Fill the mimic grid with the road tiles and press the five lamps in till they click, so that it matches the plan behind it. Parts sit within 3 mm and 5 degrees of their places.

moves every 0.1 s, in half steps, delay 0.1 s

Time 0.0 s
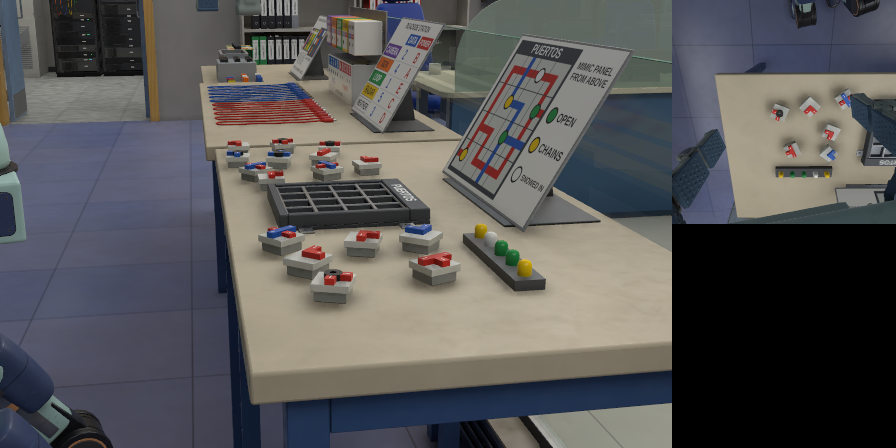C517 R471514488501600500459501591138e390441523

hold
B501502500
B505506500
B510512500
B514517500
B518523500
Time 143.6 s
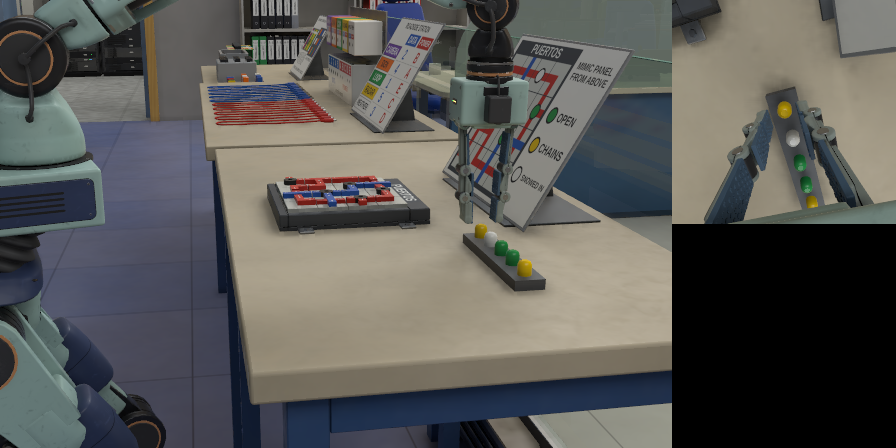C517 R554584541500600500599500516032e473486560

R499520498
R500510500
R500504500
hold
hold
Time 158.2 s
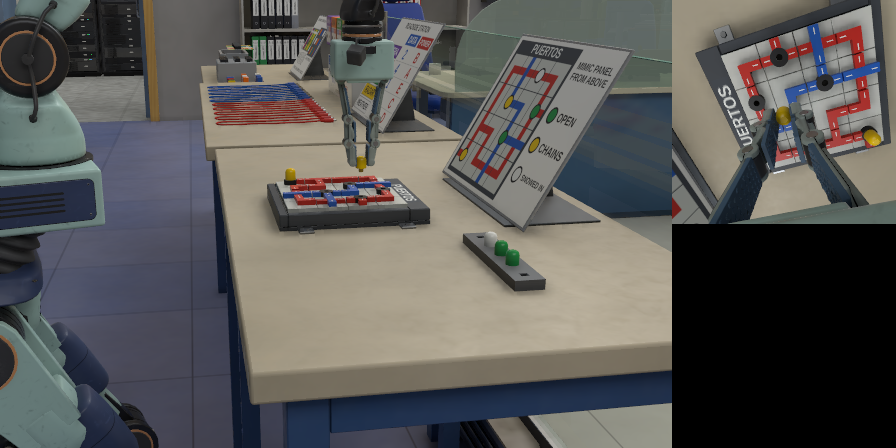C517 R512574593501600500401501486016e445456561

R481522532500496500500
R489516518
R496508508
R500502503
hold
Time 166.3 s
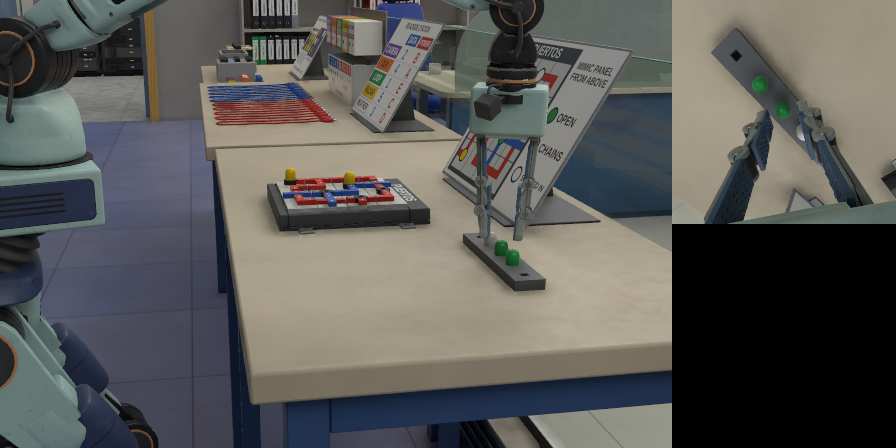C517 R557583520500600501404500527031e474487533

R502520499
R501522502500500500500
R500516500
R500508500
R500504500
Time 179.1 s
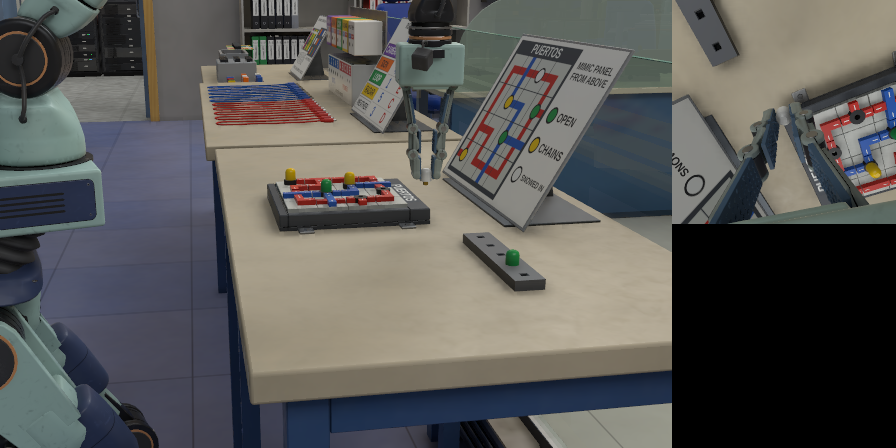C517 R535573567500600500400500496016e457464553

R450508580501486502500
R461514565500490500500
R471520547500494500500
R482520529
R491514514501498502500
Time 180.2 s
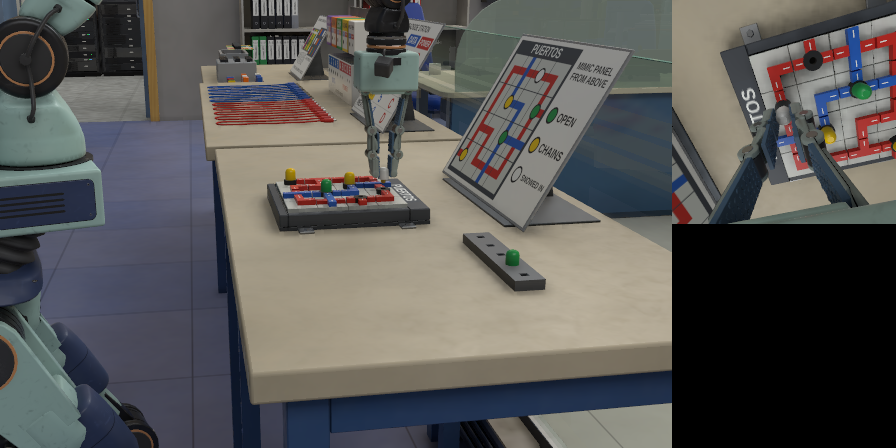C517 R522578590500600500401500484016e453462561

R501514502
R500514500
R500514500
R500512500
hold
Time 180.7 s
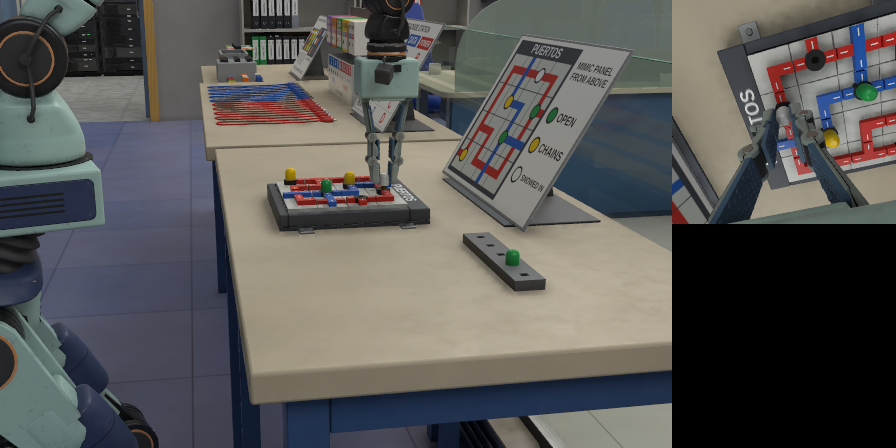C517 R522580590500600500401500484016e454463562

hold
R500504500
R500496500
R500490500
R500488500
hold
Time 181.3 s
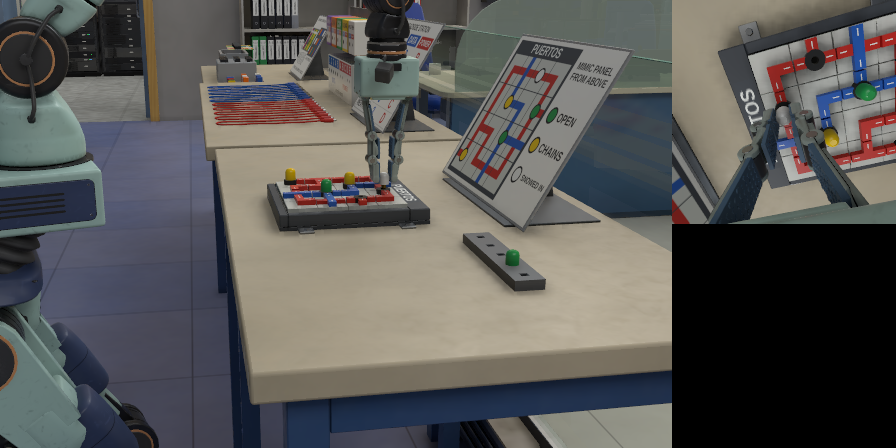C517 R522579590500600500401500484016e453463562

R500498500
hold
hold
R500504500
R502508499
R502512499
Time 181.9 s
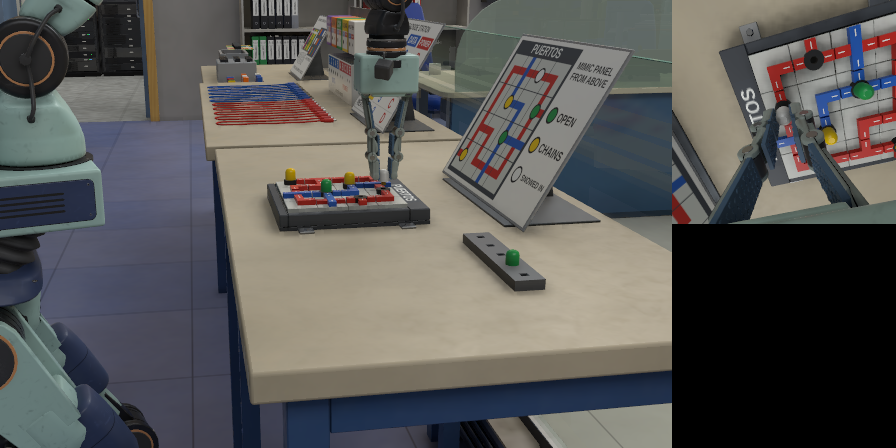C517 R522579590500600500401500484016e453463561

R500512500
R500510500
R500510500
R500512500
hold
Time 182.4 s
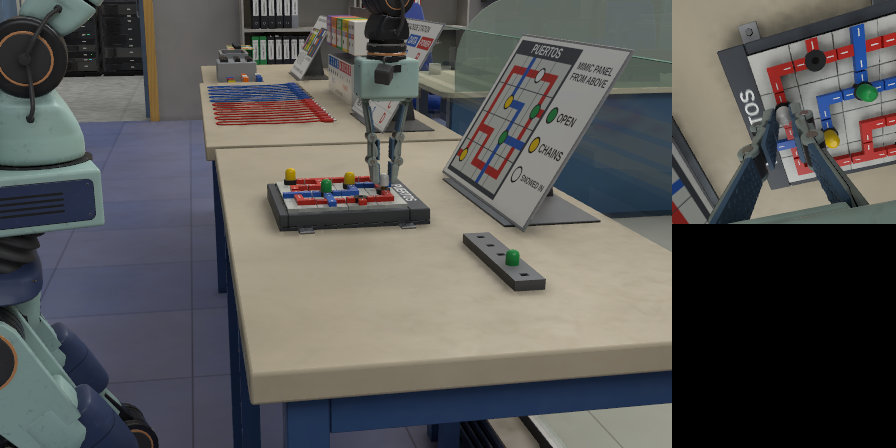C517 R522580590500600500401500484016e454463562

hold
R500502500
hold
R500508500
R500514500
R500518500
R500520500
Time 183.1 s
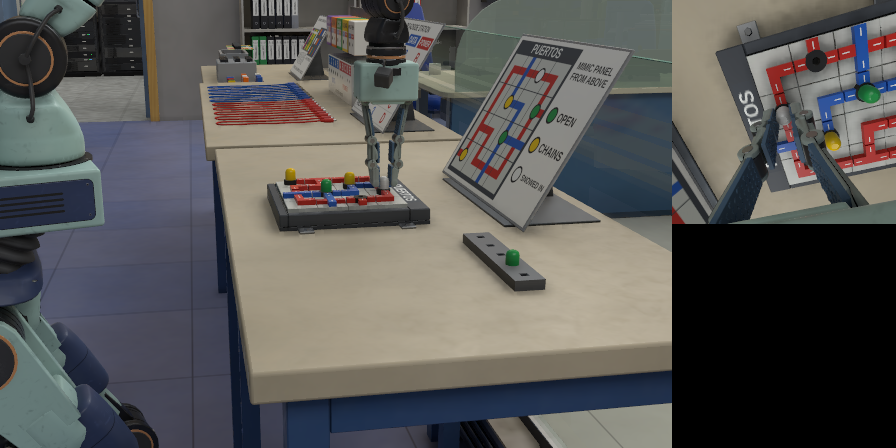C517 R522582590500600500401500484016e454464562

hold
hold
R500508500
R500498500
R500494500
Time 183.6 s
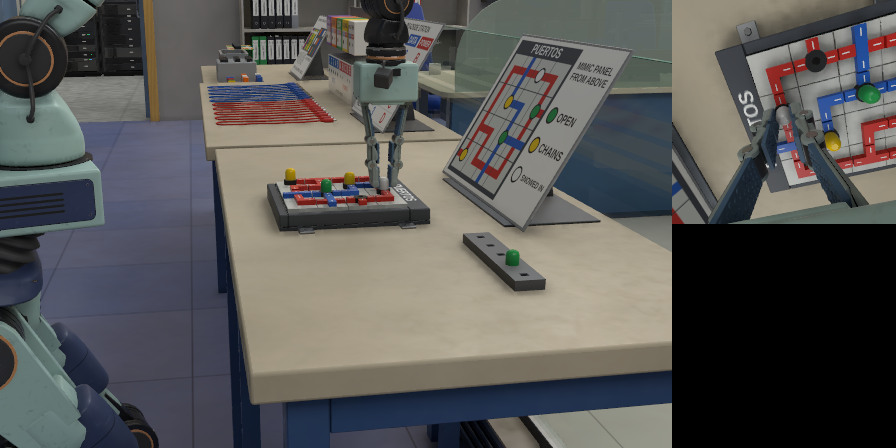C517 R522582590500600500401500484016e454464562

R500492500
hold
hold
hold
R500506500
R500510500
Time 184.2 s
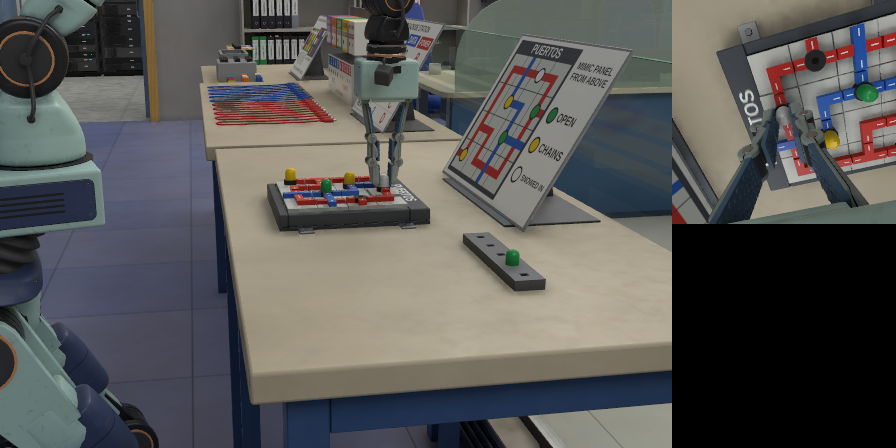C517 R522581590500600500401500484016e454463562

R500508500
R500504500500500500511
hold
hold
hold
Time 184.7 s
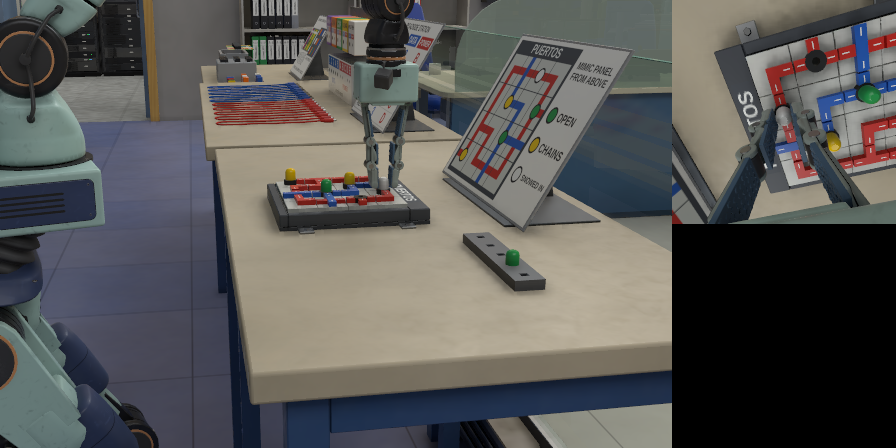C517 R522582590500600500401500484024e454464562

R500496500
R502484499
R502472496
R508464481500502500500
R519464463500506500505
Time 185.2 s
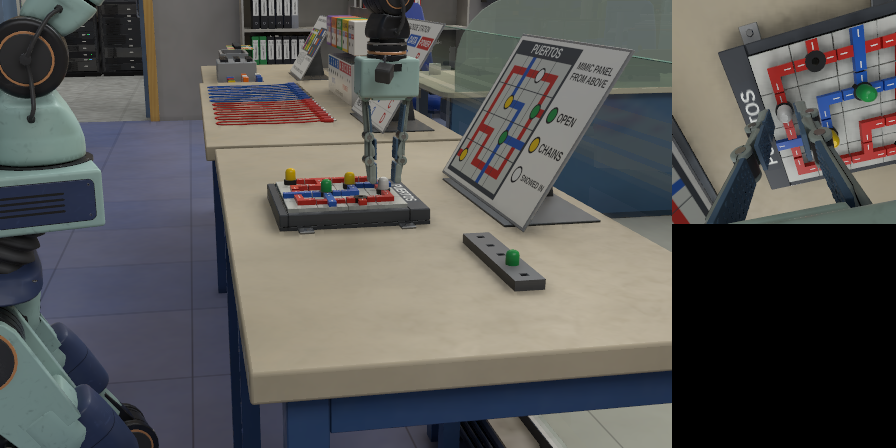C517 R522579589500600500401500484027e453463561

R535476433500512500500
R545490408500518500500
R550500394500520500500
R553500394500520500500
R551500396500520500500
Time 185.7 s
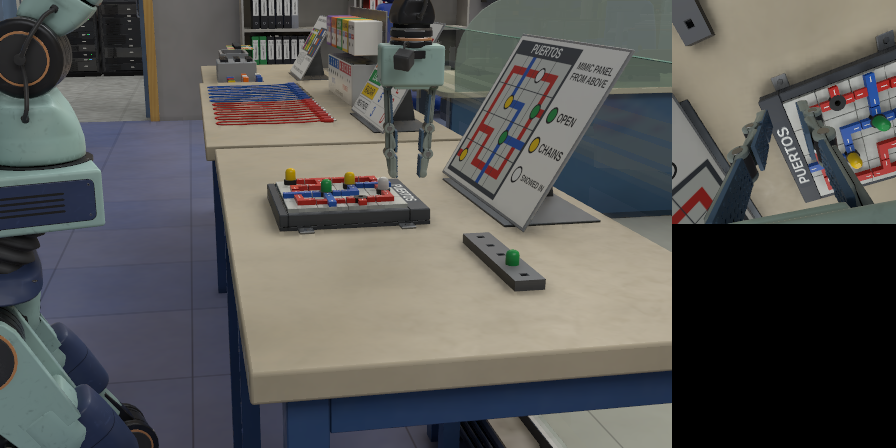C517 R532574569500600500400500496032e455463553

R552502393500522500500
R553502392500522500500
R555500393499520498500
R552502393499520498500
R550504394499520498500
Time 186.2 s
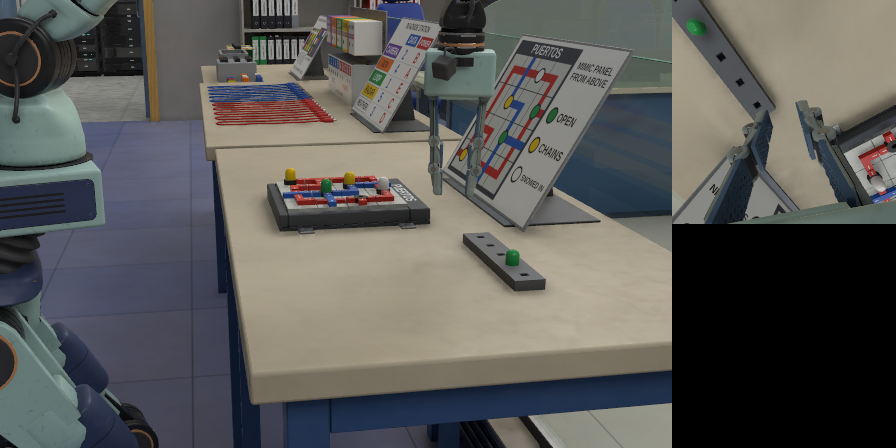C517 R546574540499600500401499516032e464471542

R549514403499520498500
R545524411499518498500
R534534432500514500500
R524536452499510498500
R515530471499506498500
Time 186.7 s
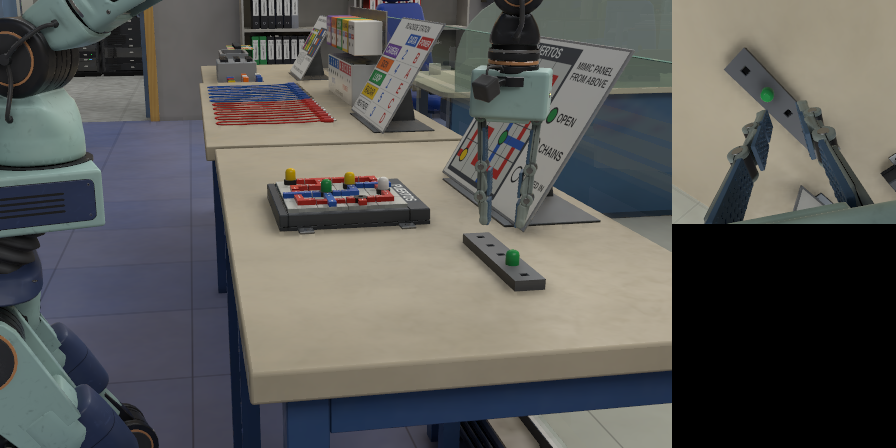C517 R557578514499600500405499533032e474487530

R508518484
R504508492
hold
R500500500
hold
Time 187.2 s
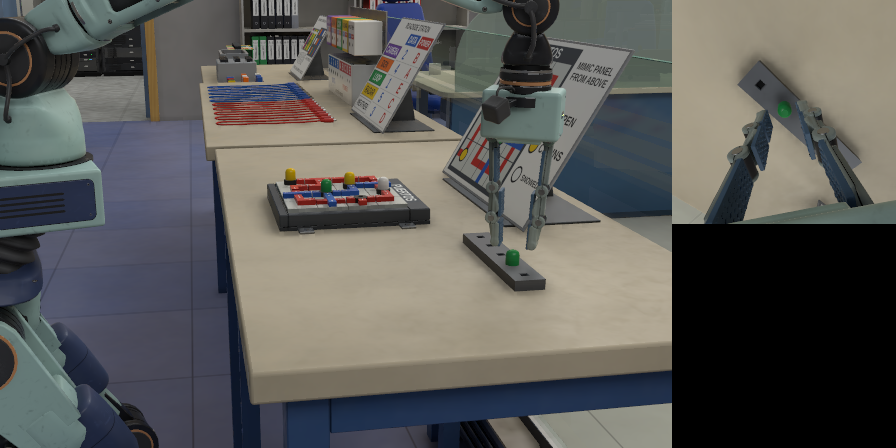C517 R559583510500600500406500535032e476492528

hold
R500506500
R498514501
R498522501
R500522500
R500518500
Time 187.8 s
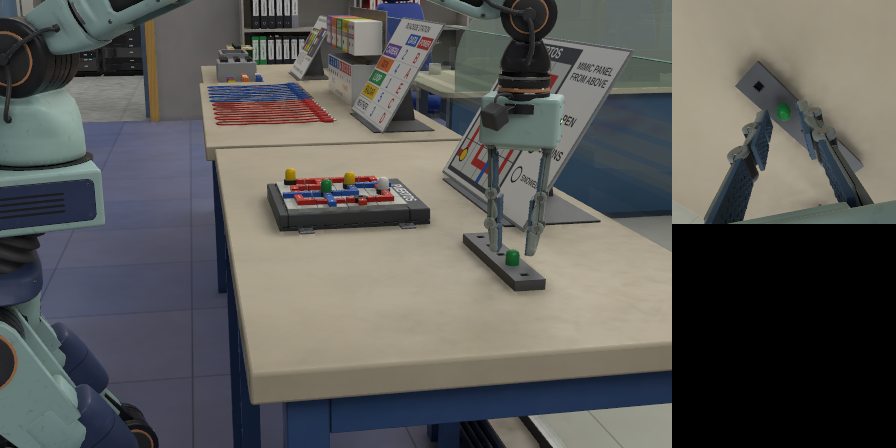C517 R559586510500600500406500535032e476493528

R500510500
R500504500
hold
R500500500502500499476
hold
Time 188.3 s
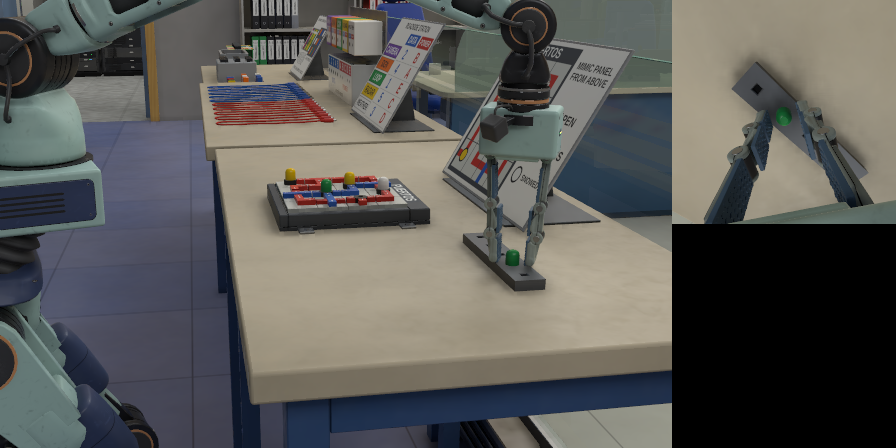C517 R559588510500600500406500535032e477494528

hold
hold
hold
hold
hold
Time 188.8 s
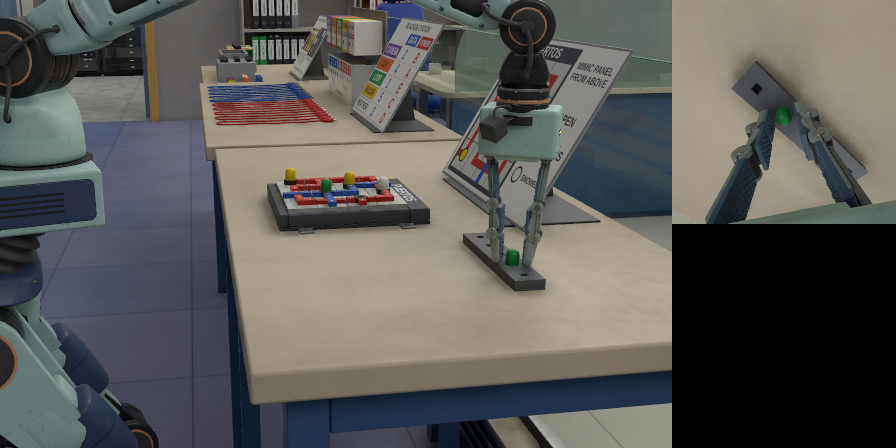C517 R559588510500600500406500535021e477494528

hold
hold
hold
hold
hold
R500486500
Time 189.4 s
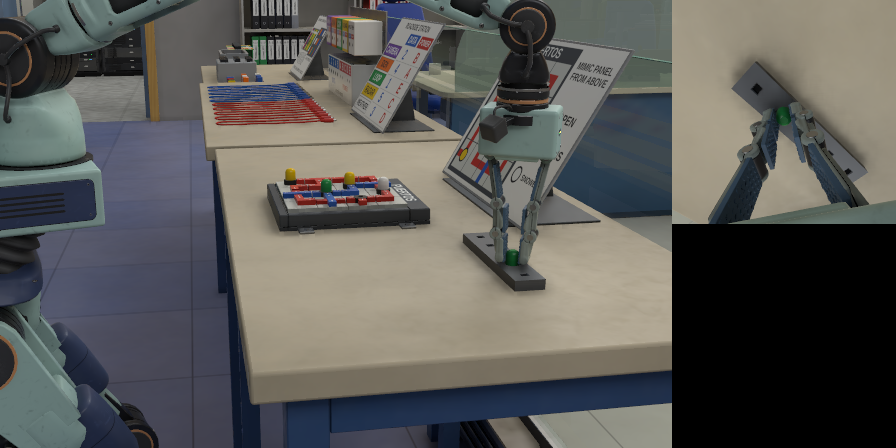C517 R559588510500600500406500535016e477494528

R498470501
R494448509500496500500
R486434521498490501500e481456522
R467440545498486501500
R449460569500482500500
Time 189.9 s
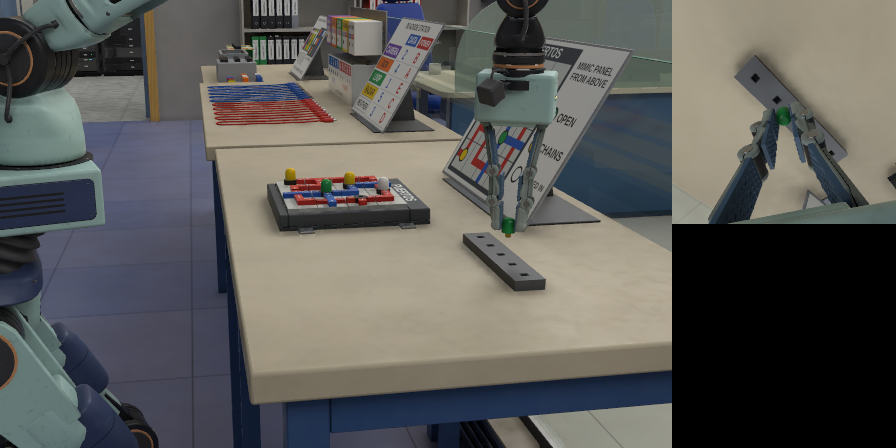C517 R557576513500600500405500531016e474487530

R437482583500480500500
R432494589500480503500
R433500594500480503500
R432500592501480502500
R431498590501480502500
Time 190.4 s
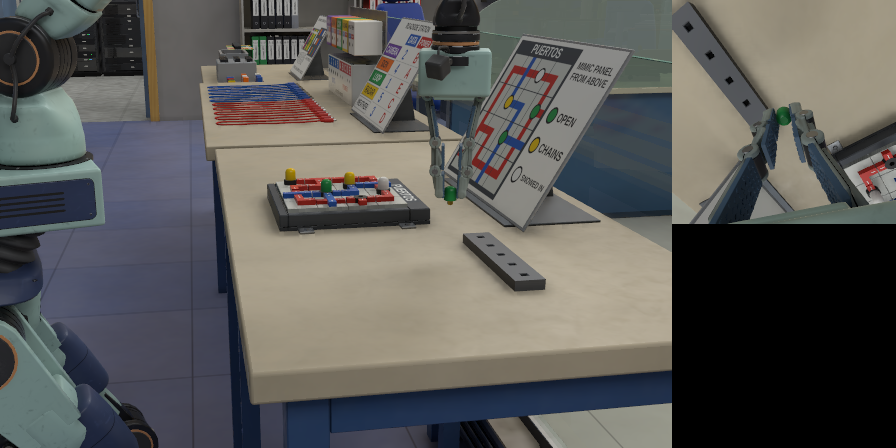C517 R540573537501600500401501512016e461467540

R432498589501480502500
R433500591500480503500
R433502591500480503500
R438504584500482500500
R442506576500484500500
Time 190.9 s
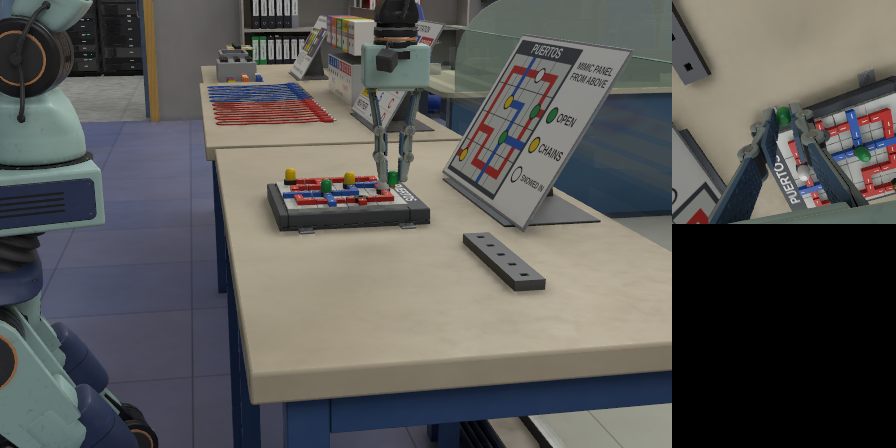C517 R522573562500600500400500493016e449457549

R455512559501486502500
R468520544501490502500
R479520529
R489516516
R496508505
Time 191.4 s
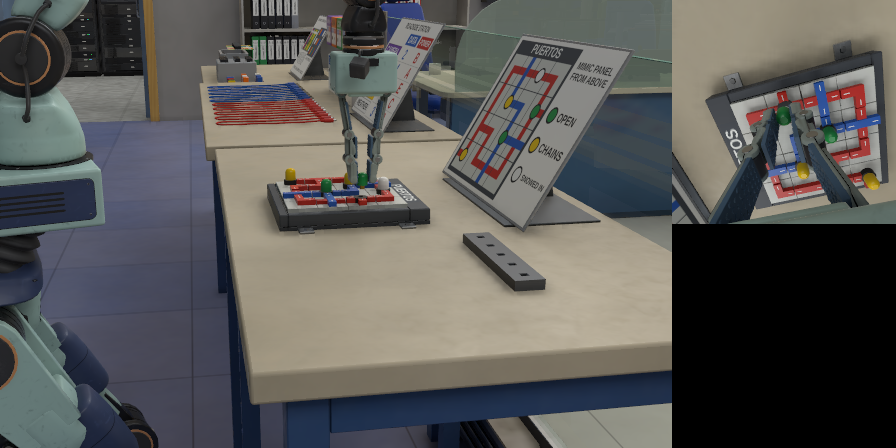C517 R512577576500600500401500484016e445455554

R498502501
hold
hold
R501506502
R501512502
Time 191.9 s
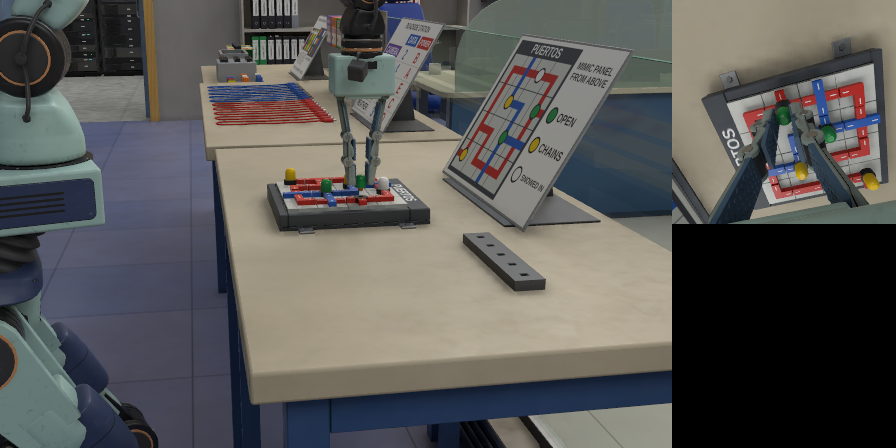C517 R512578576500600500401500484016e445455554

R500514500
R500512500
R500512500
R500512500
hold
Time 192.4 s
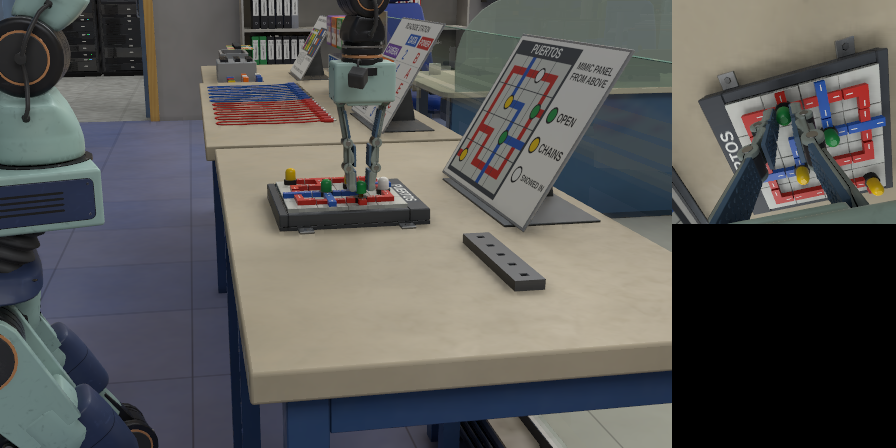C517 R512580576500600500401500484016e447456555

hold
R500502500
R500494500
R500490500
R500488500
hold
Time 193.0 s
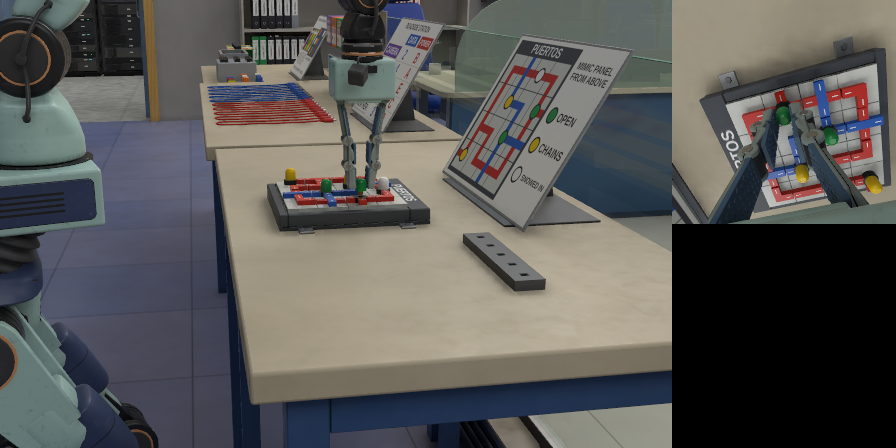C517 R512579576500600500401500484016e446456555

hold
hold
R500504500
R500508500
R500512500
R500512500
